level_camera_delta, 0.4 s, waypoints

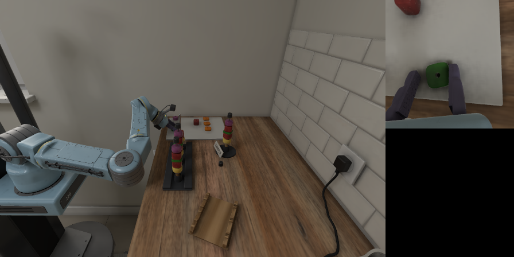R -90 476 821, 72 67 16, 22 0 -98, 44. Camera 503, 0 50 87, 100 -1 0

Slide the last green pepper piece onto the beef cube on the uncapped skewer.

R500500499500501500485
